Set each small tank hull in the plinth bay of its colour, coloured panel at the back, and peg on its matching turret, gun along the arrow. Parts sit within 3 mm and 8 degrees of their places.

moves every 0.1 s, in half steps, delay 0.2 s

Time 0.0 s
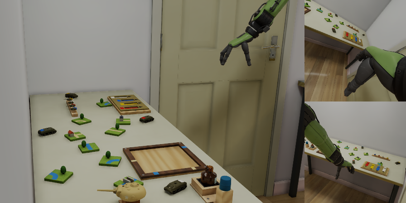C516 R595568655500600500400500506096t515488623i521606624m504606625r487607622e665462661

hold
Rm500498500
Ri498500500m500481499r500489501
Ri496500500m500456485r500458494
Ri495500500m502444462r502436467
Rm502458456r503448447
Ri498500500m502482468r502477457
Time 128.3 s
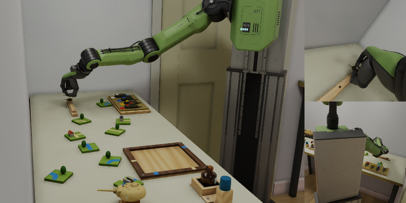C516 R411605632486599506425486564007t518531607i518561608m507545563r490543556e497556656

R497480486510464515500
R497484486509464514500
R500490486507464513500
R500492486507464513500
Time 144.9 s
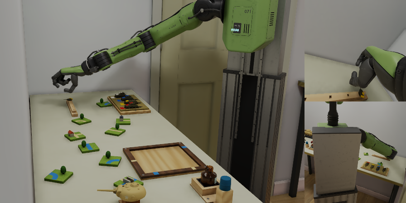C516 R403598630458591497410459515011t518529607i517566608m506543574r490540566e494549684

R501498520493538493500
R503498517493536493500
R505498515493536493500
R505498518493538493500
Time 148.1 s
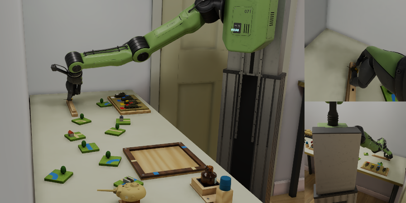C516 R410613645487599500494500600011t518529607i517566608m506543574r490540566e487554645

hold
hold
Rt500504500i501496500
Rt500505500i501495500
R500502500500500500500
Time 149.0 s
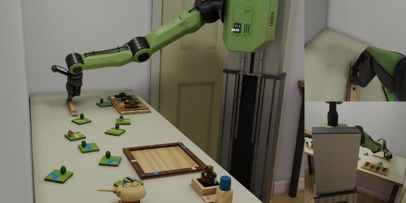C516 R410614645486599499494500600007t518531607i518561608m506543574r490540566e487554645

hold
R500500500t500506498i501495498m500500497r500500497
Rt500505498m500500497r500500497
Rm500500497
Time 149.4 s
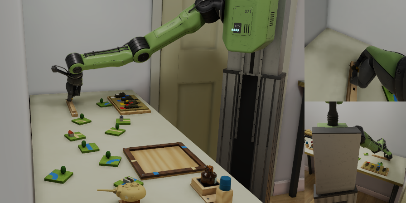C516 R410614645486599499494500600006t518531606i518561608m506543572r490540563e487555645

Rm500500497r500500497
hold
Rm500500497r500501497
R500494500
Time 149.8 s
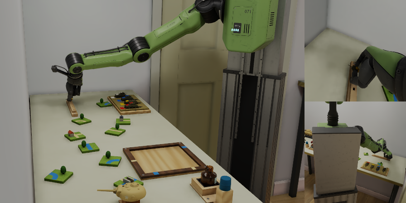C516 R410614645486599499494500600006t518531607i518561608m506543568r490540560e487555645

R500486500m500500497r500501498
R496474499501498501500
R493468496503494503500
R489470497504486504500m500501499r500501499
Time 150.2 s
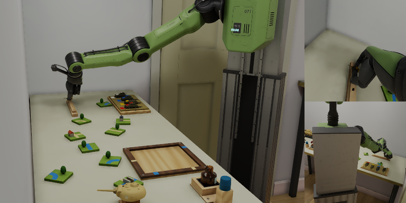C516 R409613645487599500494499600006t518531607i518561608m506543565r490541557e487554645

R486478498504476504500
R483484500507470504500
R483484503511466505500
R480480503512464508500
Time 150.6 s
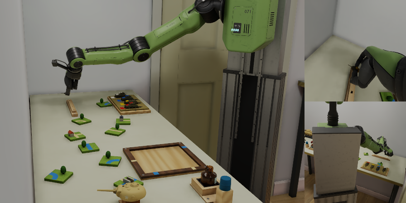C516 R407607644484599501481496598006t518532607i518561608m506544564r490542556e487555649

R477478498510464510500
R476478496510464510500
R474482495510464510500
R476484496510464510500
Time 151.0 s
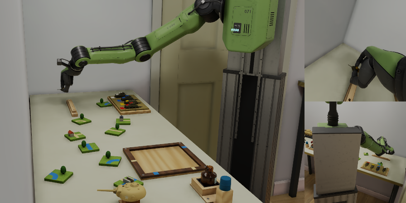C516 R402603645477597504457486589006t518532607i518561608m506544563r490542556e489556657

R476486496510464510500
R477490495510464510500
R480494495510464510500
R483496495509464511500
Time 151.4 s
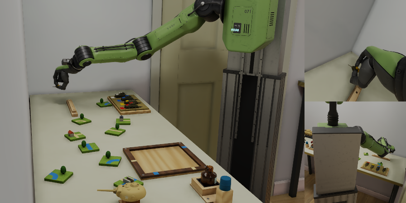C516 R396599644470595505436476573006t518532607i518561608m506544563r490542556e490555664

R484496496509466511500
R484498496510464510500
R486500495510464510500
R490498493510464510500
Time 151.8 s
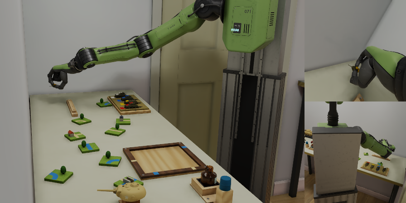C516 R392598643462592503422466552006t518532607i518561608m506544563r490542556e491554671

R493498493509464508500
R494500494510464507500
R497500494510464507500
R500500494510464507500
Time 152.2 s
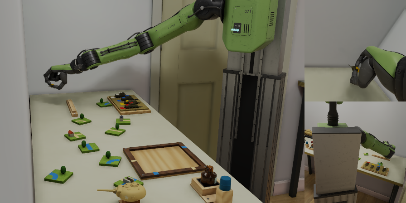C516 R390598642456590499413458527006t518532607i518561608m506544563r490542556e492551678

R504500493509462505500
R507500493510462504500
R510498493510464504500
R513500493509464503500
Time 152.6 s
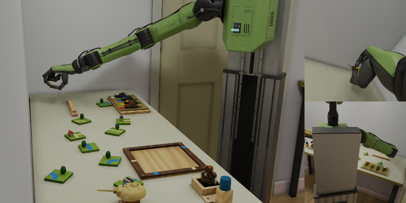C516 R390598640453588493412453499006t518532607i518561608m506544563r490542556e492546684

R517500491508462500500
R520500491508462500500
R522500491510464498500
R527500489510464498500
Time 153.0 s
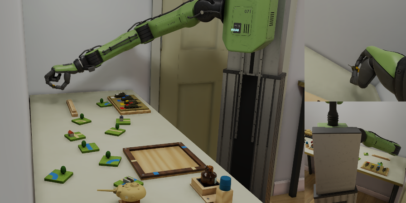C516 R393598638455588487416453472006t518532607i518561608m506544563r490542556e492540688

R528498488508462497500
R531498488510462495500
R535498486510464495500
R536498485508464494500
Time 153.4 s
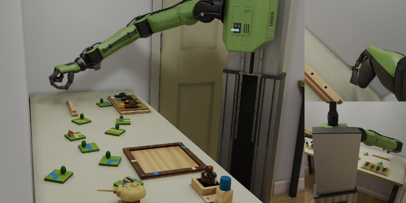C516 R398598636461590481427457447006t518532607i518561608m506544563r490542556e491533691

R539496485508462494500
R541496483510462493500t500504498i501494496m500501499r500501500
R545498482510464493500
R546498480510464493500
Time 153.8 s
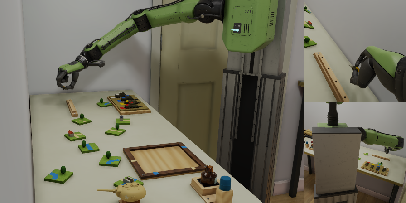C516 R407598632470593478443464426006t518532607i518561608m506544563r490543556e489526691

R549498480510464493500
R552498480508464491500
R555498480510462490500
R556498479510464490500
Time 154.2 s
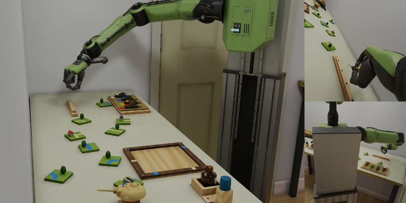C516 R417598628481596478463473411007t518531607i518561607m506545563r490543556e486519689

R557498477510464490500
R562500479510464490500
R563500480510464490500
R565502481508464488500
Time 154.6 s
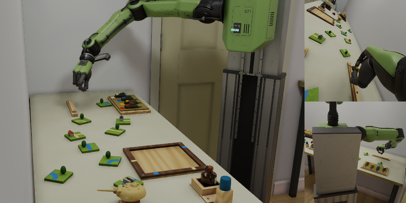C516 R429598623493598482486481403007t518531607i518561607m506545563r490543556e483512685

R566502483508464488500
R570504484508464488500
R572506485508464488500
R572510488510466490500
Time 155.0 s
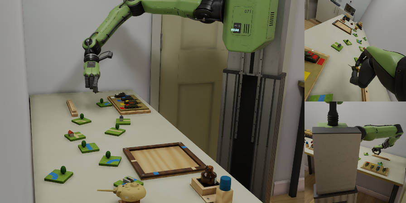C516 R444598620505599488512487402007t518531607i518561607m506545563r490543556e480506679

R571512492510468490500
R562510496508472491500
R554510499505476491500
R541508500506482494500
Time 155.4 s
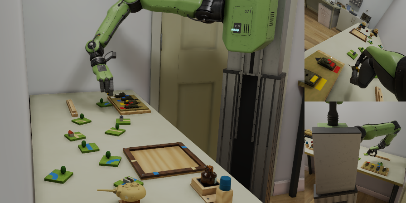C516 R459601618515599497534492407007t518531607i518561607m506545563r490543556e478502671

R527506501504488496500
R514502500
R506500500
hold
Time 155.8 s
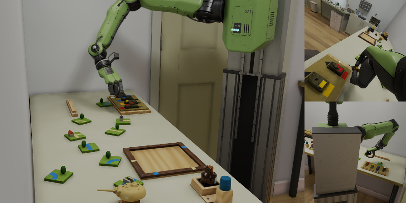C516 R467602618519598502545493411007t518531607i518561607m506545563r490543556e476501666

hold
B496500498
B484500489
B471500482
B465500485
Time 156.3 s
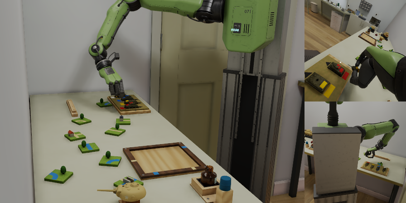C516 R467603619519598502544493411007t518531607i518561607m506545563r490543556e477501667

R504496507 B472500493
hold
hold
hold
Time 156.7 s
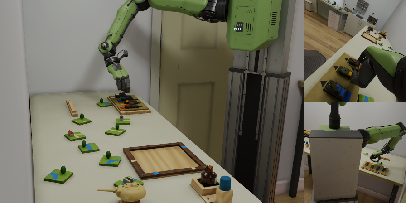C516 R474602640519598500538492408007t518531607i518561607m506545563r490543556e486501686

hold
hold
hold
hold
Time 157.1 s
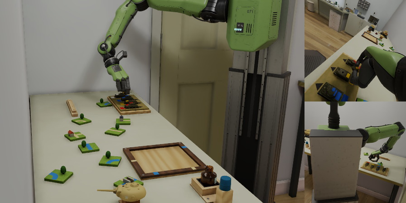C516 R473603636519598501540493409007t518531607i518561607m506545563r490543556e486501684

hold
hold
hold
R509504505499500499500
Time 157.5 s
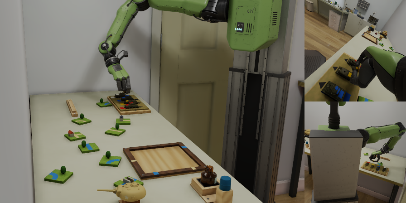C516 R473603637519598501539493408007t518531607i518561607m506545563r490543556e486501685

R516510507
R523520511499500499500
R529526513
R523524511500500503500
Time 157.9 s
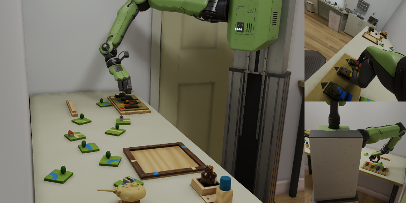C516 R475604638520598500539492408007t518531607i518561607m506545563r490543556e486501685

R511520505500500506500
R504514501502500507500
R501510499
hold
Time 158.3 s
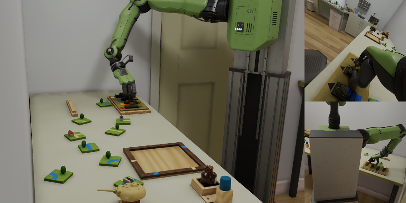C516 R479608640518598500539492408007t518531607i518561607m506545563r490543556e487504688

hold
hold
R499500499500502503500
R499504499502502504500
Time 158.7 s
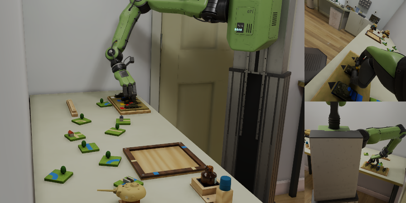C516 R479610640516599500539494408007t518531607i518561607m506545563r490543556e487504687

R499504499502500504500
R499504499
R500502500500500503500t498505498i501494498
hold
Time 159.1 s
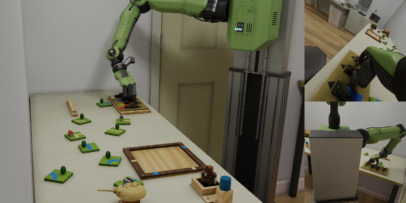C516 R479610640514599501539496408007t518531607i518561607m506545563r490543556e487504687

hold
hold
hold
hold
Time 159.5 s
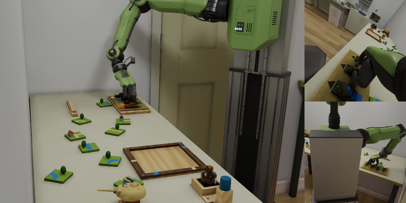C516 R479611640513599501539496408007t516532607i518561608m506545563r490543556e487503688

Rt501504498i501495497
Rt500502499i500498499
Rt500499500i500501500
Rt500498500i500502500
Rt500497500i500502500
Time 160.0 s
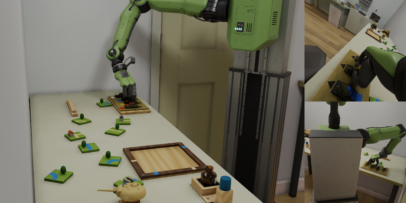C516 R479611640513599501539496408007t516532607i518561608m506545563r490543556e487503688

hold
Rt501500500i499502500m500499504r500499503
R500498497500500497500i500501500m500499506r500498506
R500494497r500497507
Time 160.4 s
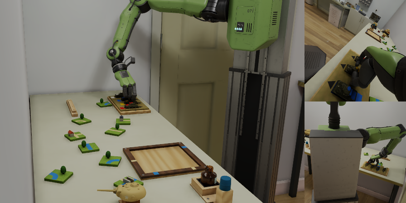C516 R479611640513599501539496408010t516529607i518563608m506545563r490543556e487503688

R500492497498498496500m500500506r500498506
R501488499498498496500t500502500i500498500m500499507r500499505
R503488500498498493500t500505500i500495500r500500503
R507488501497498492500i500495500m500500503
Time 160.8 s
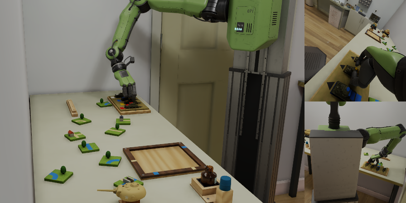C516 R479610639515599501539495408010t517530607i518564608m506544569r490540563e487503687

R507494501497498494500i501494500
Ri501494500
Rt501501500i501494500
R500502500t501502499i501494499
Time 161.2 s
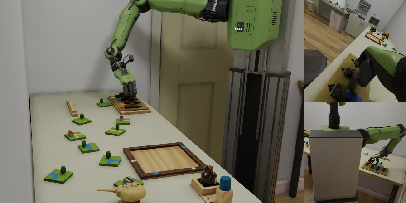C516 R480607639519598499540491409002t517534607i518559608m506543574r490540566e487503688

R500506500501500501500t500503499
R500508500502502504500t500503500
R501508499502502504500t500503500
R503508500502502504500t500504500
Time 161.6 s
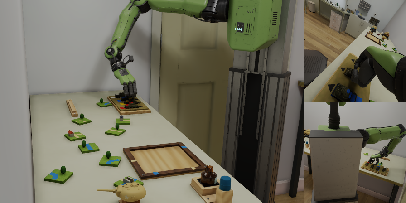C516 R480608640519598499540492409000t518536606i519552608m506544574r490540566e487504687

R500508500502500504500t500504500
R500508500502500504500
R500508500t500499500i500498499m500500499
R501506501501502501500t500502499i500495498m500500497r500500498
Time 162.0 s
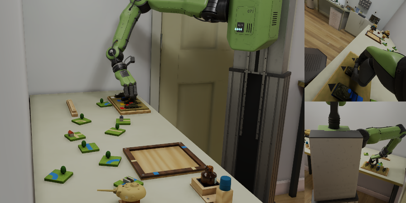C516 R480610639516599500540494408000t518540606i519552608m506544575r490540566e487504687

Rt500504498i501493497r500500497
R500504503500500500500m500500497
Rm500500497r500500497
R500502503m500500497r500500497
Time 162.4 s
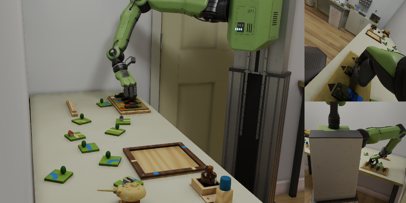C516 R480610639514599501539495408000t518540605i519551607m506544572r490540565e487503687

R500498503500500497500
R500492503498498493500t500501500i500499499r500500499
R499484501495496490500t499492501i498511500m500500502r500500502
R487472496494496492500t499482502i497521500m500500505r500500505
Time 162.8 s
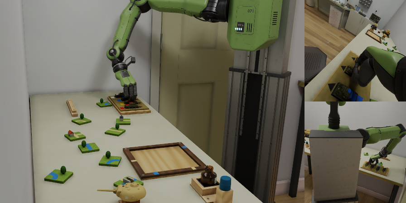C516 R480610639515599501539495408000t518540605i520551607m506544569r490540561e487503687

R471462489494494497500t499481502i497521500m500500505
R454456490494494500500t499488500i498514500
R442450494t500494499
R445452503
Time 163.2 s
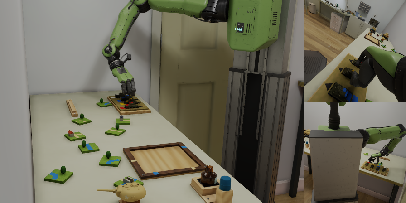C516 R477605639520598498542490410016t517526607i517569608m506544573r490540565e487503687

R455456510501502496500t500498500
R469464512504502493500
R479472510504502493500
R489484506
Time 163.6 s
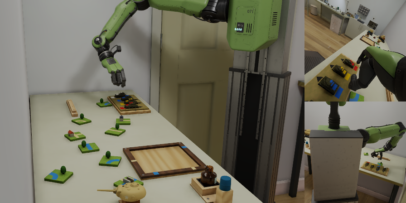C516 R466595639521598497543488410024t517520606i516574607m506544574r490540566e486500685

hold
hold
hold
hold
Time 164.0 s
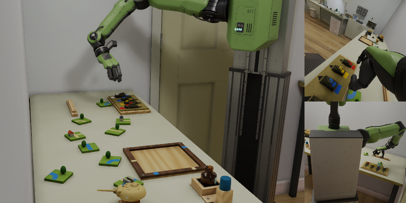C516 R463591641524597498541488410025t516519606i516574607m506544574r490540566e486499684

hold
hold
hold
hold
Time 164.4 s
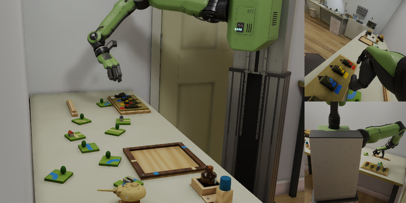C516 R463591641524597498541488410025t516519606i516574607m506544574r490540566e486499684

hold
hold
hold
hold
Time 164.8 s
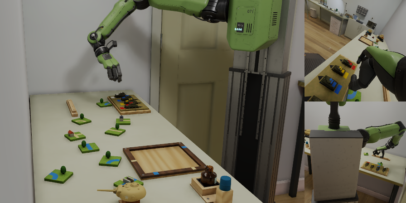C516 R463591641524597498541488410025t516519606i516574607m506544574r490540566e486499684

done
